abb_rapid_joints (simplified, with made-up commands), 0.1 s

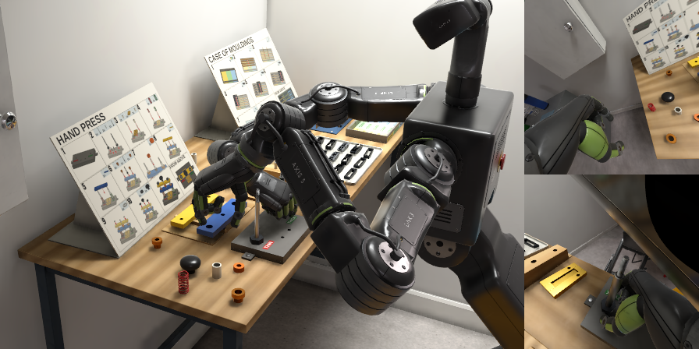R joints 87 -14 -107 49 118 -115 -114, 399 16 39, 5 -42 -91, -99 -12 0, 23, tips 15 20 124, 15 73 125, 6 43 74, -10 40 66, -21 39 60. L joints 123 98 -90 130 79 -94 49, 343 419 231, 0 -1 -100, -94 -34 0, 26, tips 15 -18 124, 15 -75 125, 6 -43 74, -10 -40 66, -22 -39 60. Torso joints 342. Base. Camera -176 1340 828, 39 -81 -43, -90 -44 2
T_ROB_R: MoveAbsJ [86.9,-14.2,-106.6,49.0,118.2,-115.0,-113.6], v10, fine, tool0;
T_ROB_R: g_MoveTo 23.1;
T_ROB_R: Set_thumb [14.8,20.3,124.1];
T_ROB_R: Set_index [14.9,73.5,125.0];
T_ROB_R: Set_middle [6.4,43.4,74.4];
T_ROB_R: Set_ring [-9.7,40.2,66.1];
T_ROB_R: Set_little [-21.1,38.9,59.8];
T_ROB_L: MoveAbsJ [123.1,97.6,-90.2,130.0,78.9,-94.1,48.6], v10, fine, tool0;
T_ROB_L: g_MoveTo 26.1;
T_ROB_L: Set_thumb [15.2,-18.2,124.4];
T_ROB_L: Set_index [15.0,-75.4,125.4];
T_ROB_L: Set_middle [6.4,-43.4,74.4];
T_ROB_L: Set_ring [-9.8,-40.2,65.8];
T_ROB_L: Set_little [-21.7,-39.3,59.8];
Set_torso [341.6];
Set_base [0.0,0.0,0.0];

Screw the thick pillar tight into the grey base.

T_ROB_R: MoveAbsJ [86.9,-14.2,-106.6,49.1,118.2,-115.0,-113.5], v10, fine, tool0;
T_ROB_R: g_MoveTo 22.0;
T_ROB_R: Set_thumb [14.8,22.3,124.1];
T_ROB_R: Set_index [14.9,71.3,125.0];
T_ROB_R: Set_middle [6.4,43.5,74.6];
T_ROB_R: Set_ring [-9.7,40.2,65.8];
T_ROB_R: Set_little [-20.9,38.8,59.8];
T_ROB_L: g_MoveTo 26.0;
T_ROB_L: Set_thumb [15.0,-17.6,124.6];
T_ROB_L: Set_index [15.1,-75.8,125.3];
T_ROB_L: Set_middle [6.4,-43.4,74.5];
T_ROB_L: Set_ring [-9.9,-40.1,65.7];
T_ROB_L: Set_little [-21.5,-39.3,59.9];
Set_base [0.0,-0.1,0.0];
